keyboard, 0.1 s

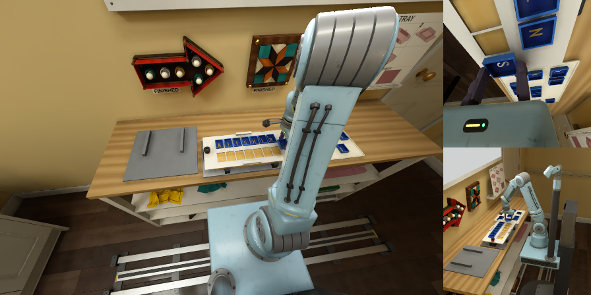R 276 515 438, 1 100 0, -13 0 99, 49. Base. Camera 614, 0 80 60, 100 0 0

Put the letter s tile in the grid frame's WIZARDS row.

> a4 f8 s3 x4
